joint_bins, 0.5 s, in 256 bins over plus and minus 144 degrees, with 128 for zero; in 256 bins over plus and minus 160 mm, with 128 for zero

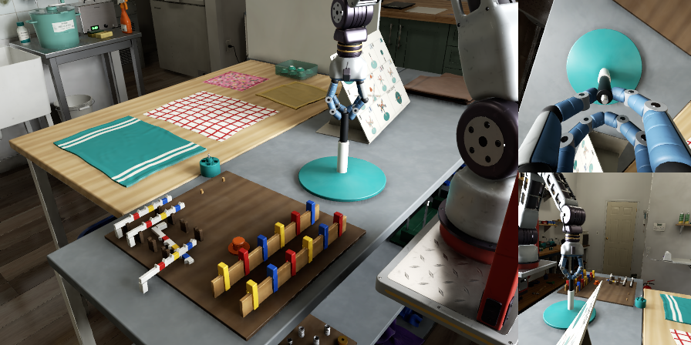R joints 26 25 114 1 42 -58, 665 -218 1053, 0 1 -100, 85 52 0, 14, tips 18 -14 146, 18 15 146, -18 4 142, -18 -5 142. Torso joints 511. Base. Camera 77 735 1499, 60 -63 -49, -74 -67 -4

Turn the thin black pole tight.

129 127 130 128 127 181 0 128 129 128 128 128 128 128 127 128 128 128 128 128 128 128 128
